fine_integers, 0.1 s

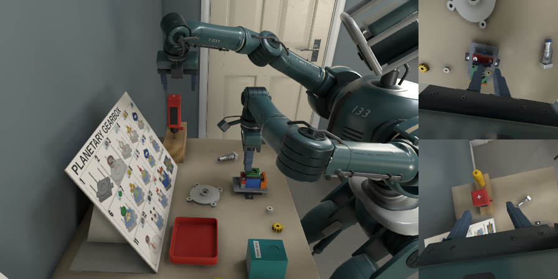R 577 -170 276, -4 -50 -87, -100 7 1, 74. L 376 -24 81, 0 0 -100, -12 -99 0, 23. Base. Camera 577 743 576, -9 -88 -47, -100 9 3
57711,-17008,27556,18536,-19806,4872,7400,37630,-2373,8141,-31354,1852,-69,2261,0,0,0

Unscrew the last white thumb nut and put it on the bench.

57699,-17014,27567,18534,-19809,4872,7400,37639,-2396,8138,-29805,9759,30,2261,4,-2,1
